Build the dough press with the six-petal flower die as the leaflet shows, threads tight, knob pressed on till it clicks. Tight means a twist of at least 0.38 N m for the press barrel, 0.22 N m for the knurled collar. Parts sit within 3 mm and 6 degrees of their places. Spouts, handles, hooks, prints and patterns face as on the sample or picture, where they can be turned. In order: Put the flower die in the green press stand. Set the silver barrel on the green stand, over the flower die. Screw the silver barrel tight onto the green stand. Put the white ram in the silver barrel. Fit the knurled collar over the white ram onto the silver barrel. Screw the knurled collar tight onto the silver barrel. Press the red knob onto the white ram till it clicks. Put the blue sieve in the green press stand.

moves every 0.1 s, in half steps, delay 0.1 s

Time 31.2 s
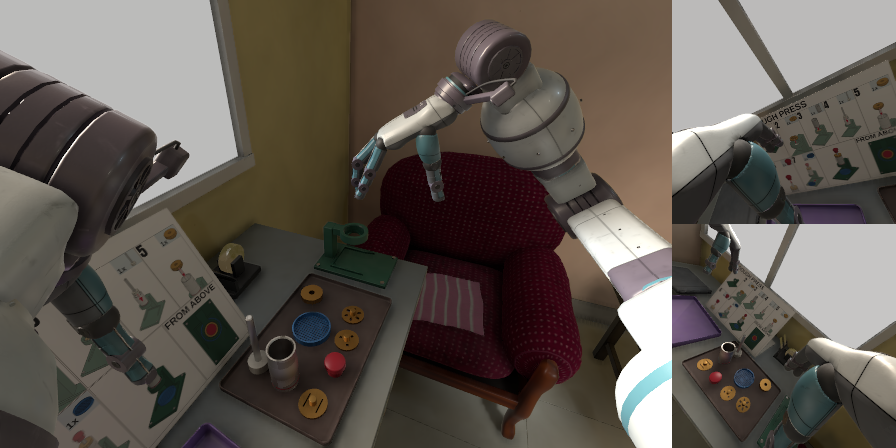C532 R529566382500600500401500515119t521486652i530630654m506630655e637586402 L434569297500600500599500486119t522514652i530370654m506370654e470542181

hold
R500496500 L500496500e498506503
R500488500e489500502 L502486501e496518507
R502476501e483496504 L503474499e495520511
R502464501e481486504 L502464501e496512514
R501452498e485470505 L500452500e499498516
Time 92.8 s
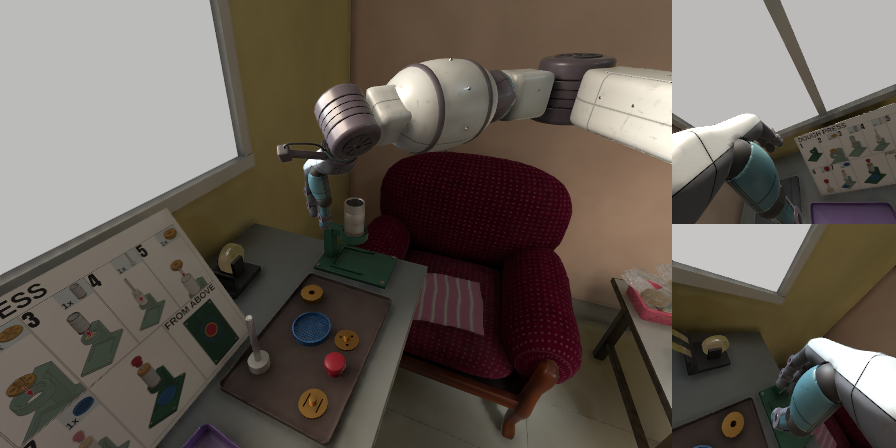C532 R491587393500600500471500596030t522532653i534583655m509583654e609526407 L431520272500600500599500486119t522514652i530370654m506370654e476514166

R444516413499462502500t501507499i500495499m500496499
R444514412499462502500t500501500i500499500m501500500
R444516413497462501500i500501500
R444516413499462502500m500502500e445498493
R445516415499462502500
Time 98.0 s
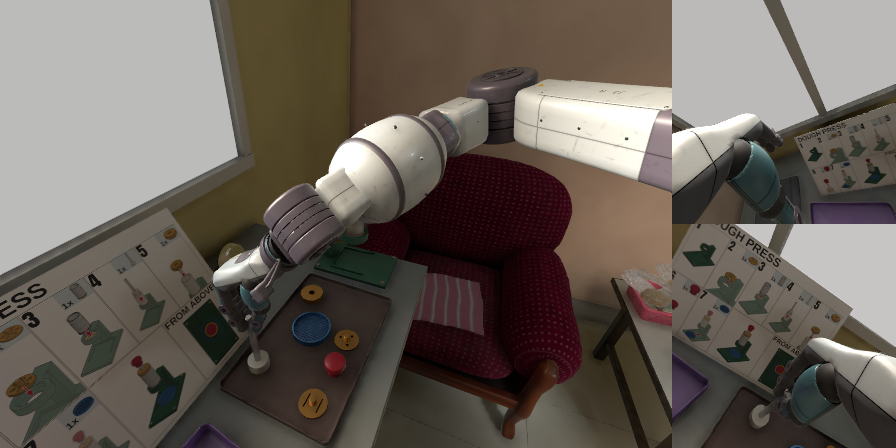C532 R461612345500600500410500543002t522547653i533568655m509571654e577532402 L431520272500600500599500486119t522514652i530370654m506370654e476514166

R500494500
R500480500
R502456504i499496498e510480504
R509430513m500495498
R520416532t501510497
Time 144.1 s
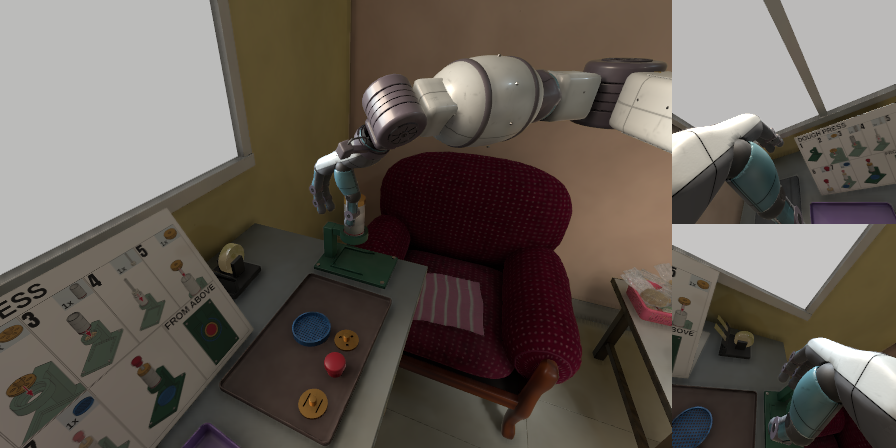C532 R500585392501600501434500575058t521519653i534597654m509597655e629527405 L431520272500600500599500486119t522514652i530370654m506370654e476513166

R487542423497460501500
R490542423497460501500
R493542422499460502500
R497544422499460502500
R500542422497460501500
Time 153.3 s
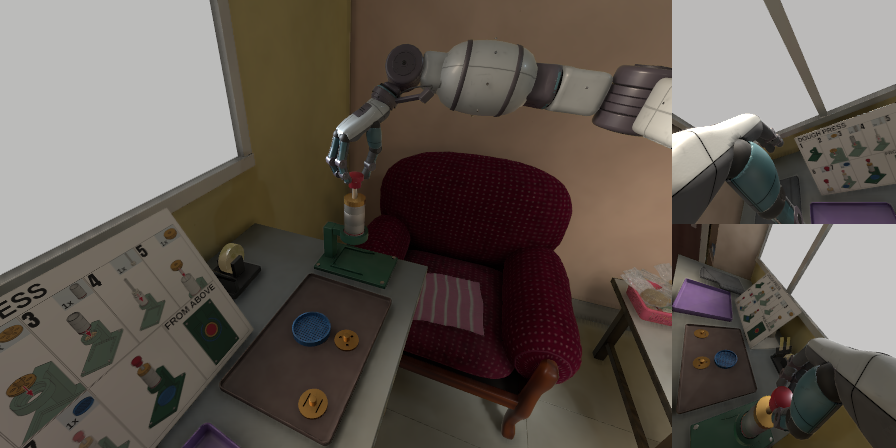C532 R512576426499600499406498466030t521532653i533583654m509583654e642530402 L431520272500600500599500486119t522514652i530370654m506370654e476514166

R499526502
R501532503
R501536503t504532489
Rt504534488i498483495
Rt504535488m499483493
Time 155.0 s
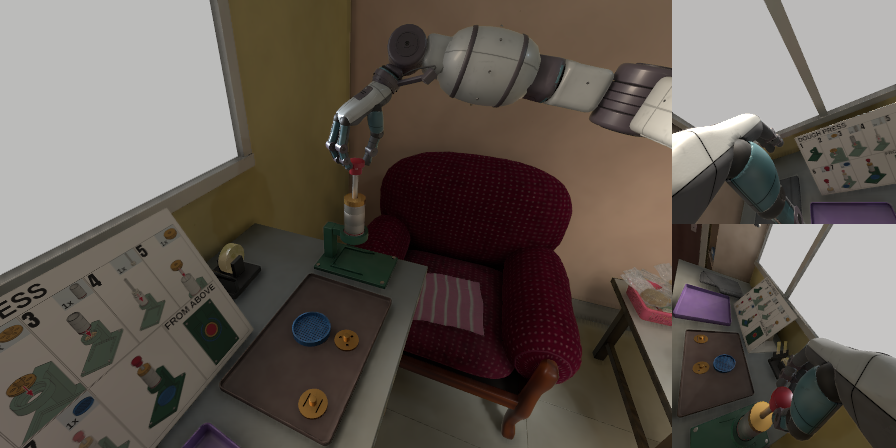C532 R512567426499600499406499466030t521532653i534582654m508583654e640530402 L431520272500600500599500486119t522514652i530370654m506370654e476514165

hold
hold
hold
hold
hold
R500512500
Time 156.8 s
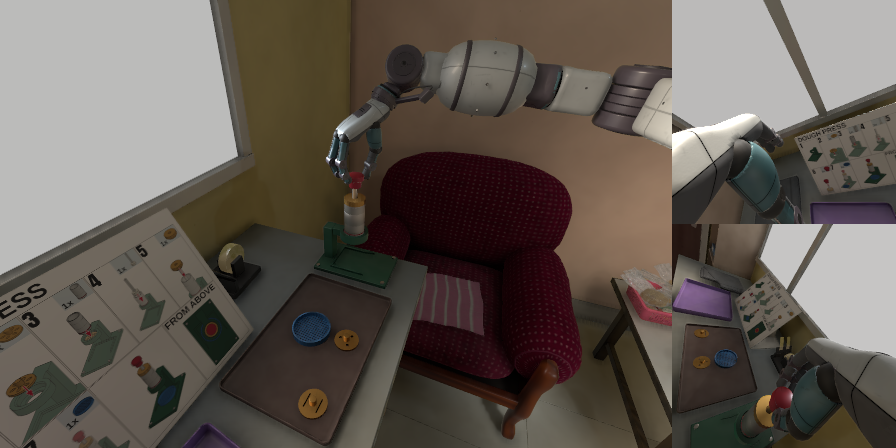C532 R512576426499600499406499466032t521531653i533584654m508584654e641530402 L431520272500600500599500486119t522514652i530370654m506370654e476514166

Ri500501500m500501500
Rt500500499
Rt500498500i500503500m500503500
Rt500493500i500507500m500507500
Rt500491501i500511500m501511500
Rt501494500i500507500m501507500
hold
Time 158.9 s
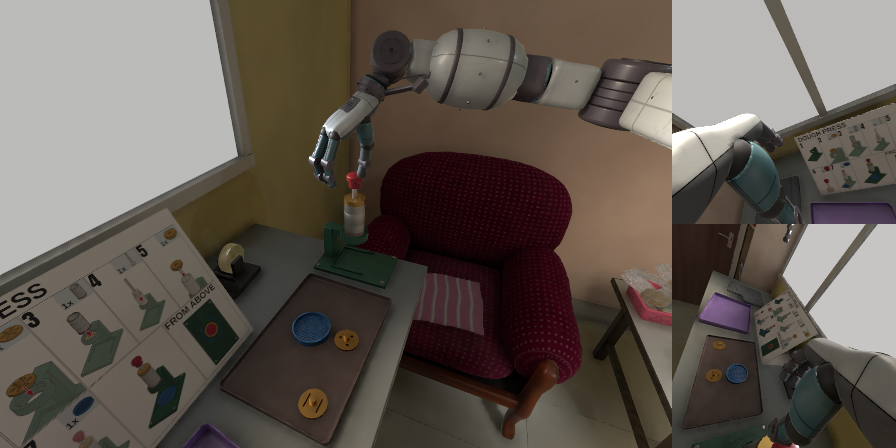C532 R504572409500600500415500448067t521514654i534602655m509602655e634528404 L431520272500600500599500486119t522514652i530370654m506370654e476514166

R455554403499480502500t500488500i500511500m500511500
R457560404499478502500t500490500i500510500m500510500
R457566407499478502500i500506500m500506500
R461574416500478500500
R464584425500478500500
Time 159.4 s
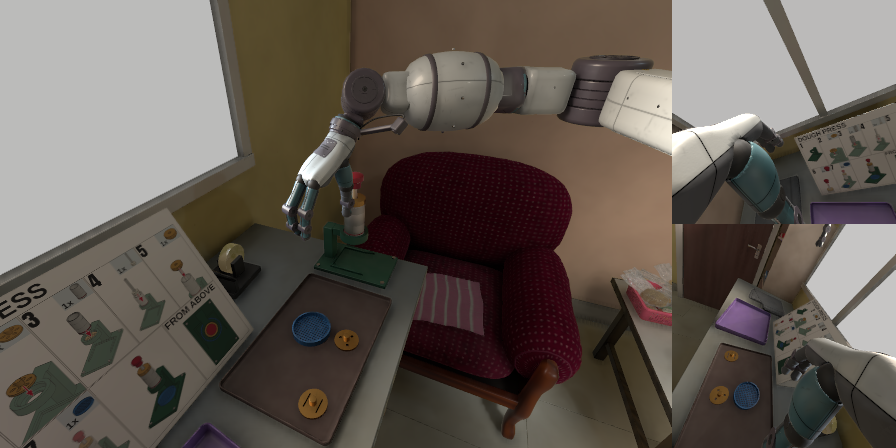C532 R493586385500600500426500433100t521498654i534618655m509618655e622526406 L431520272500600500599500486119t522514652i530370654m506370654e476514166

R470596436500476500500e436500504
R475604446500476500500e434498503
R481608459499476502500e436500500
R488614471500478500500
R492612483500480500500
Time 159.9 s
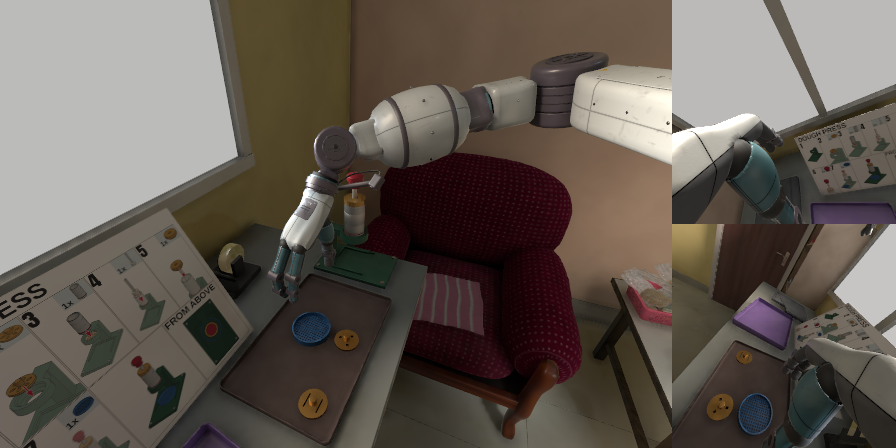C532 R486610369500600500441500419101t521497654i534618655m509618655e606526407 L431520272500600500599500486119t522514652i530370654m506370654e476513165

R494604491500482500500
R499584497501486503500
R500558500501490503500
R502530501
R500510500500498500500
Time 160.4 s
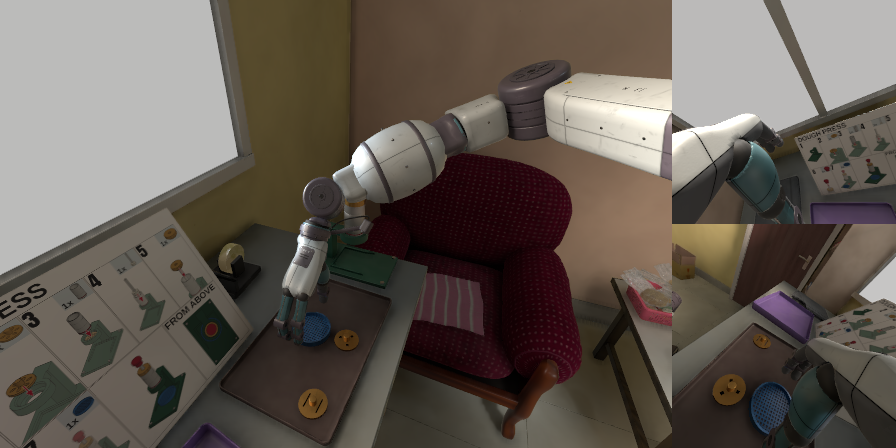C532 R485634367500600500453500412101t521497654i534618655m509618655e594531406 L431520273500600500599500486119t522514652i530370654m506370654e476513166

hold
R498500499
hold
hold
hold
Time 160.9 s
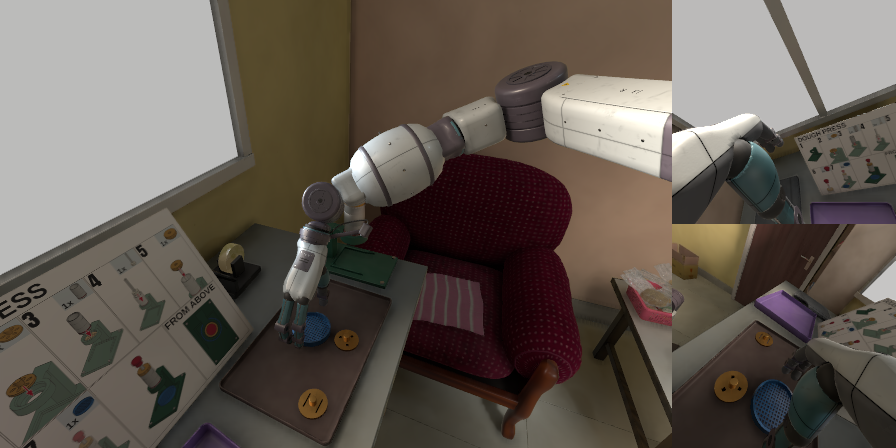C532 R485635367500600500454500411101t521497654i534618655m509618655e593531405 L431520272500600500599500486119t522514652i530370654m506370654e476514166

R504508500
R507518500
R506526499
R503524499
R500516500
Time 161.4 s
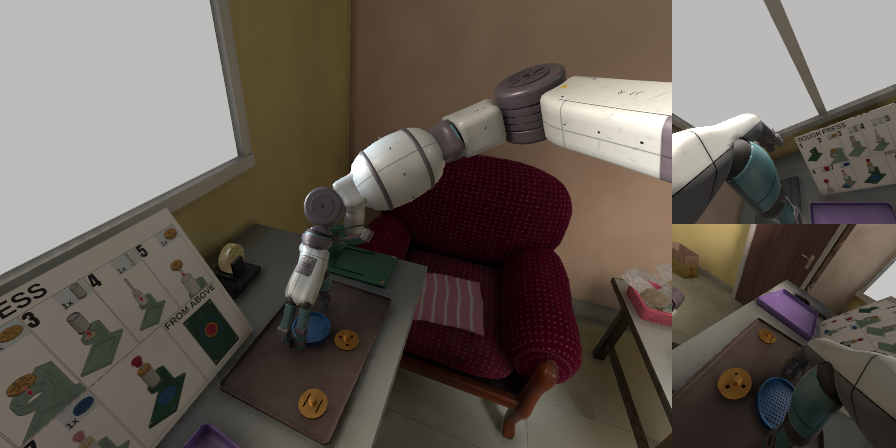C532 R486639367500600500454500411101t521497654i534618655m509618655e593532405 L431520272500600500599500486119t522514652i530370654m506370654e476514166

hold
hold
Ri500499500m500499500
Rt500503500i500495500m500495500
Rt500507500i500492500m500492500
Rt500510500i500490500m500489500
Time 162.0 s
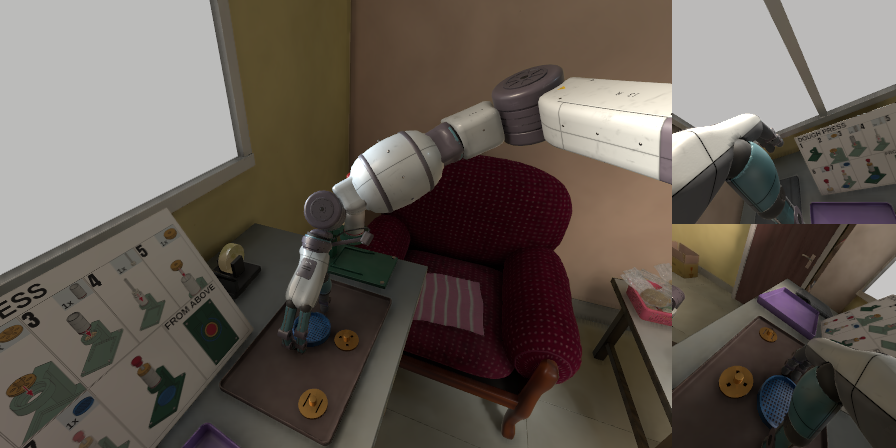C532 R486640367500600500454500411096t521498654i534615655m509616655e592533405 L431520272500600500599500486119t522514652i530370654m506370654e476513166

Rt500509500i500489500m500489500
Rt500509500i500495500m500495500
Rt500497500i500501500m500500499
Rt500502500i500499500m500499500
Rt500507500i499496500m500496499
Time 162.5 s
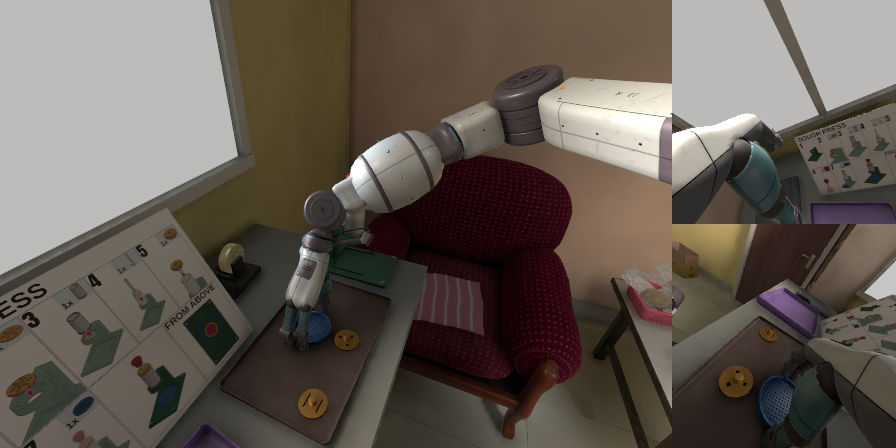C532 R486640367500600500454500411082t521505654i534608655m509607654e592533405 L431520272500600500599500486119t522514652i530370654m506370654e476514166

Rt501512500i499494500m500494500
Rt500510500
Rt500511500i500493500m500493500
Rm500493499
hold
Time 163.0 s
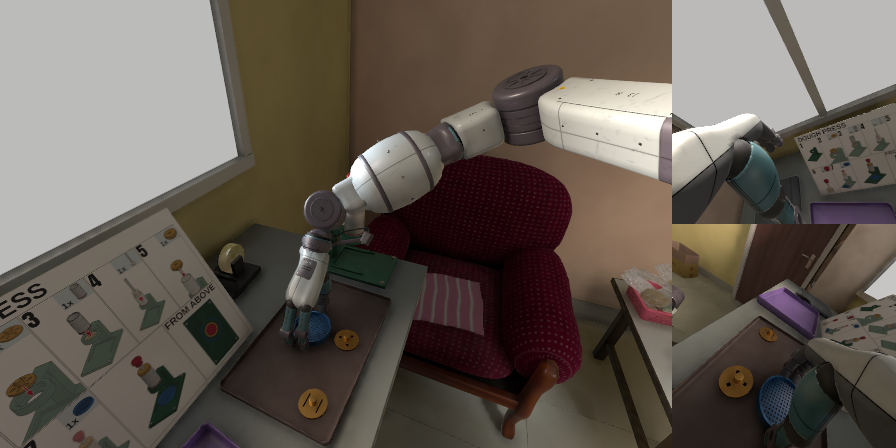C532 R486640367500600500454500411079t521507654i534606655m509606655e592533405 L431520272500600500599500486119t522514652i530370654m506370654e476514166

hold
R500488500
R502470501e511486502
R506444502502498501500e526478504
R517426506
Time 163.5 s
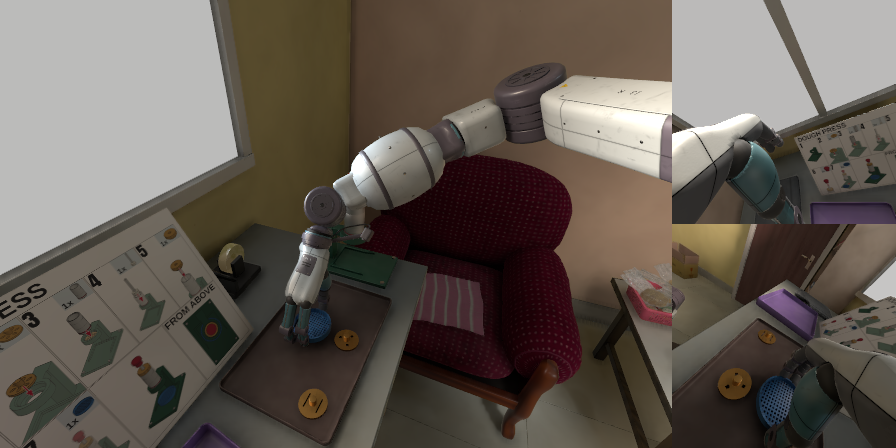C532 R486635367500600500454500411079t521506654i534606655m509605654e595531406 L431520273500600500599500486119t522514652i530370654m506370654e476513166

R542422520502498501500
R565430532499498502500
R586458543499498502500
R598484550500498500500
R598502558500498500500
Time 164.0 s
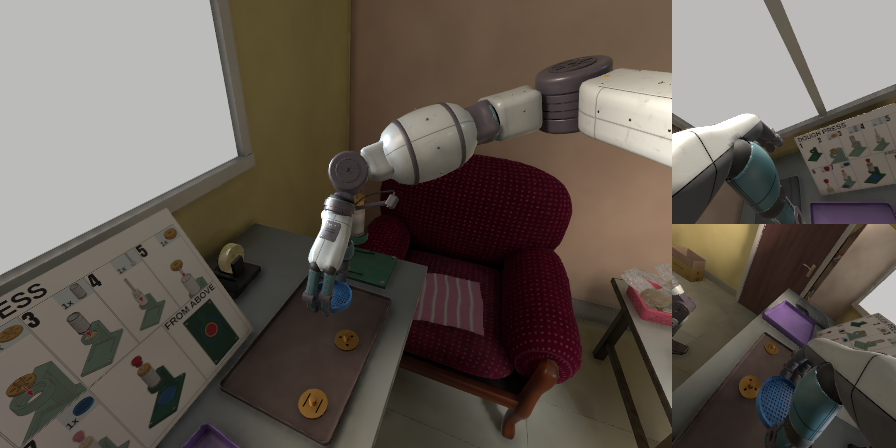C532 R500621374498600501455500410079t521506654i534606655m509605654e611529407 L431520272500600500599500486119t522514652i530370654m506370654e476514166

R594506562502498501500
R587506572
R583506579500498500500
R573506587500498500500e557504489
R564508593e542508489 Le501496498
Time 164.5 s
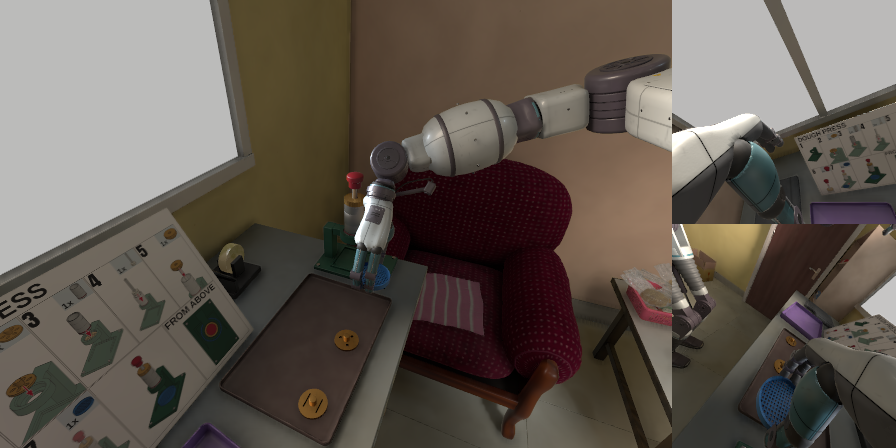C532 R522622391496600501457499410079t521506654i534606655m509605654e634528404 L431520272500600500599500486119t522514652i530370654m506370654e476514165

R554512598502498501500
R542518598
R525544584503498499500
R500560567502498501500
R484560540
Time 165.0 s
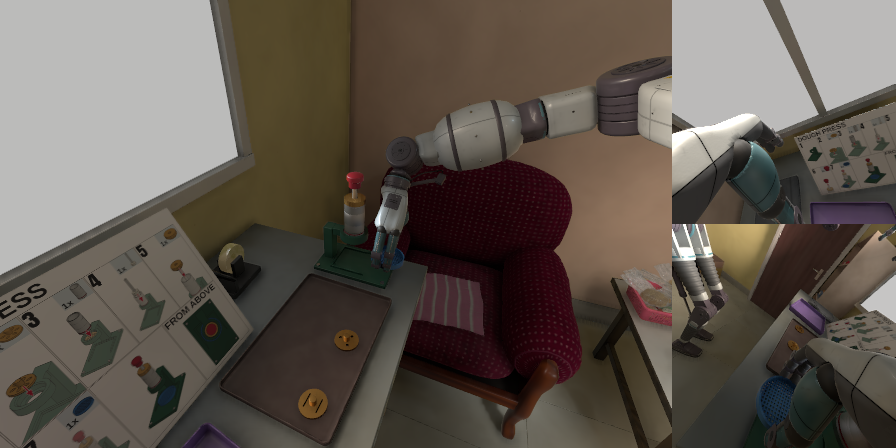C532 R533628414495600502458499409079t521506654i534606655m509605654e639529403 L431520272500600500599500486119t522514652i530370654m506370654e476513165

R483548520
R487524506
R496508502
R500500500
hold
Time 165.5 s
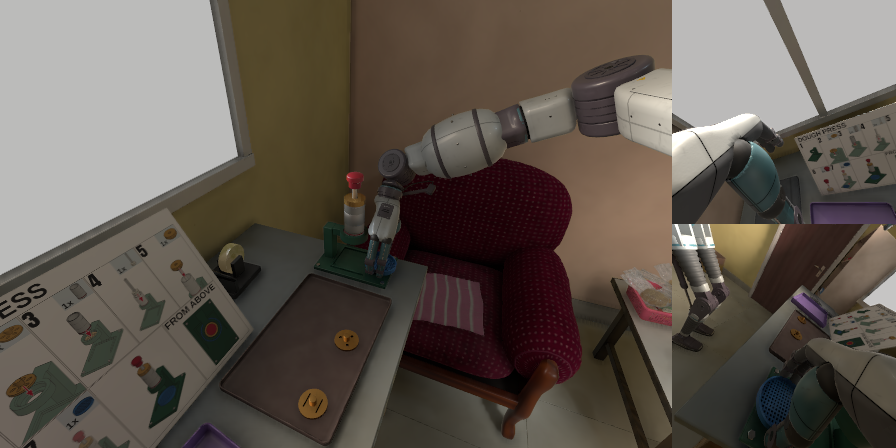C532 R531636418495600502459499409079t521506654i534606655m509605654e630529405 L431520272500600500599500486119t522514652i530370654m506370654e476513165

hold
hold
hold
R498504499
R497508498
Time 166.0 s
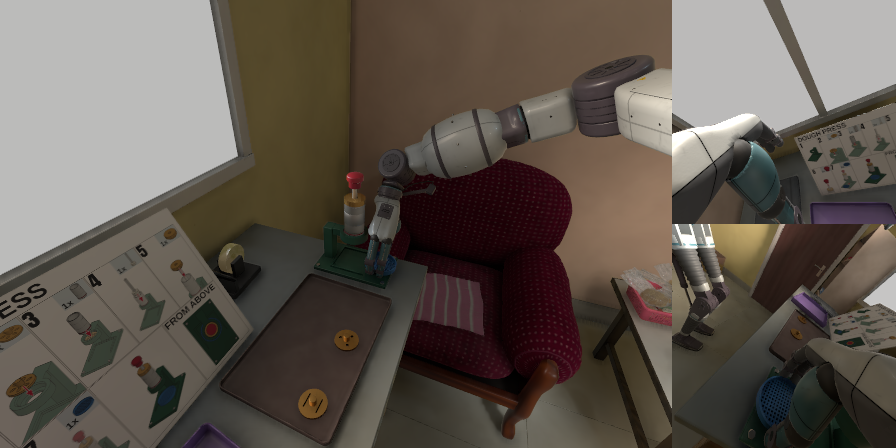C532 R530636418495600502459500409079t521506654i534606655m509605654e630529405 L431520272500600500599500486119t522514652i530370654m506370654e476513165

R497512498
R496512500
hold
hold
hold
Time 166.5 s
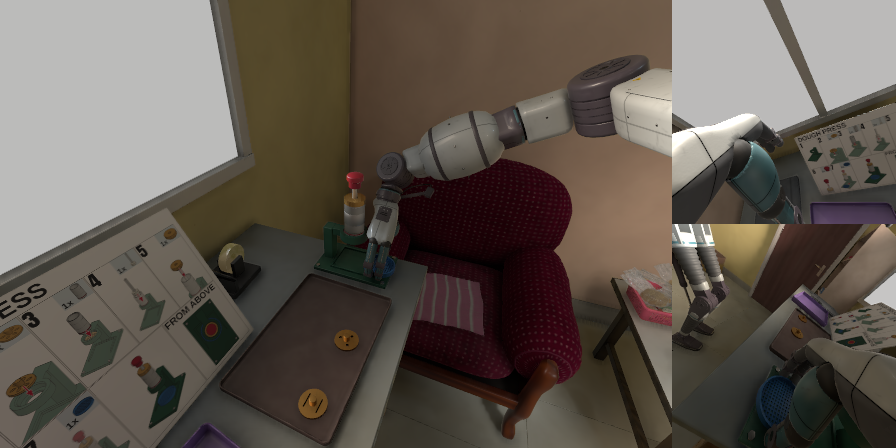C532 R530638418495600502459500409079t521506654i534605655m509605654e628529405 L431520272500600500599500486119t522514652i530370654m506370654e476513165

Rt500506500i500497500m500497500
Rt501500500i501500500m500499500
Rt500499500i500501500m500501500
hold
Rt499500500i500502500m500502500
Rt500499500i500502500
Rt500495500i500507500m500505500
Rt500493500i500511500m500508500
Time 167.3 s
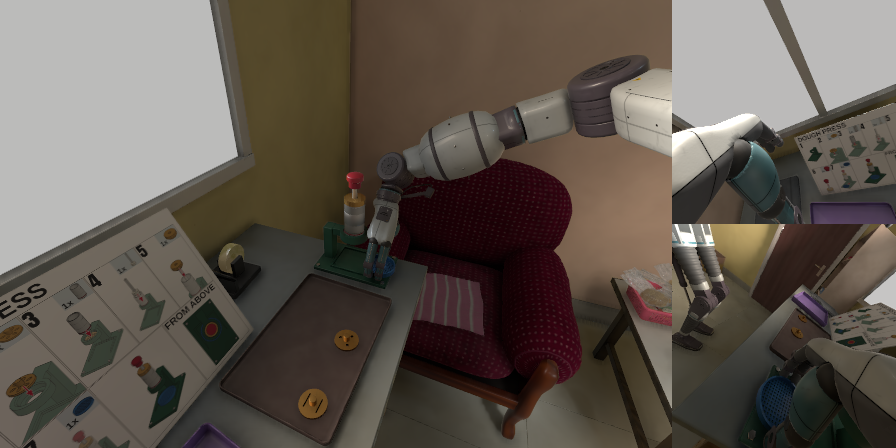C532 R530638418495600502459499409083t521503653i534607655m509608655e628529405 L431520272500600500599500486119t522514652i530370654m506370654e476513165

Rt500495500i499512500
Rt500499500i499509499
Rt500502500i499501500m500502500
Rt500503500i500497500
R500498500
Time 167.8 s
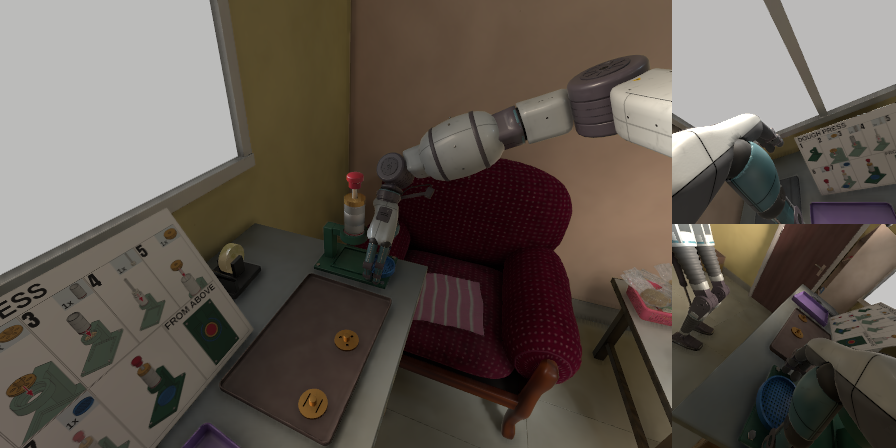C532 R530639418495600502459500409097t521499653i533618654m509616655e628529405 L431520272500600500599500486119t522514652i530370654m506370654e476513165

Ri500497500
R507498497
R517498492502500501500i500499500
R530498486502500504500
R543496480
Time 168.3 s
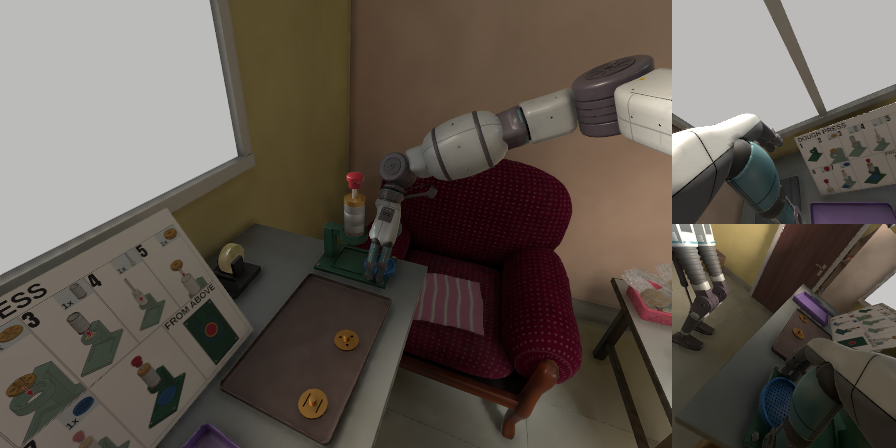C532 R532638417494600503459500409095t521501653i533616654m509616655e631529405 L431520273500600500599500486119t522514652i530370654m506370654e476513165

R552496478502500504500e565504487
R553496477502500504500
R550498482501500506500t500503500i500496500m500496500
R546500491501498506500t500506500i500492500m500493500
R540502504t500509500i500489500m500490500
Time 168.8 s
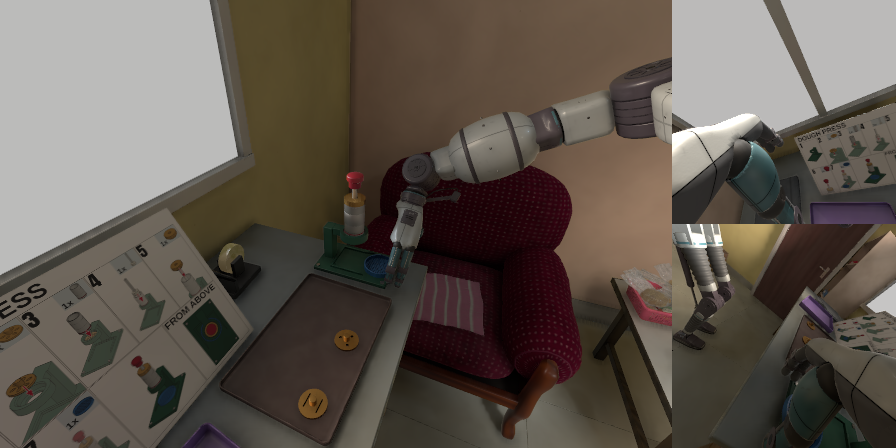C532 R544637412490599505459500409091t521502653i533614654m509614655e646529401 L431520272500600500599500486119t522514652i530370654m506370654e476513165

R532502513501500503500t500511500i500489500m500489500
R522502521501502503500t500509500i500494500m500495500
R518502523501500503500t500503500i500496500m500495500
R514502526501500503500t500503500
R514502526t500501500i500498500
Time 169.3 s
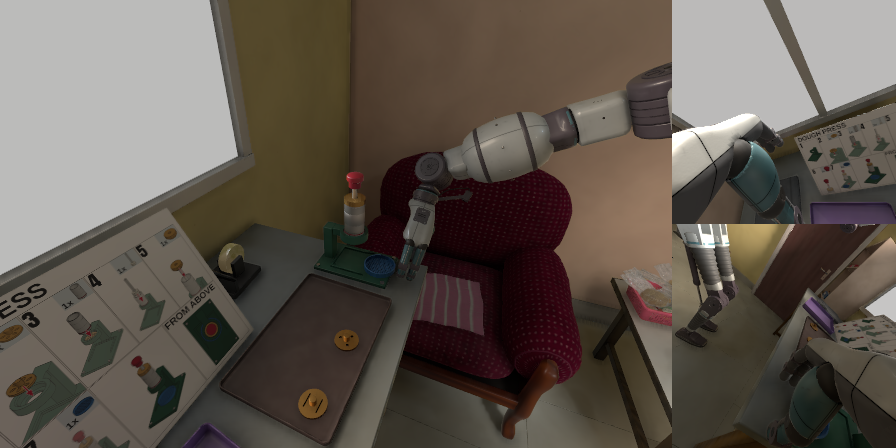C532 R550638416487599505459500409068t521513653i533602654m509603655e652529399 L431520272500600500599500486119t522514652i530370654m506370654e476513165

R510502521502500501500t500499500i500499500
R505500510t500501500m500499500
hold
hold
hold
hold
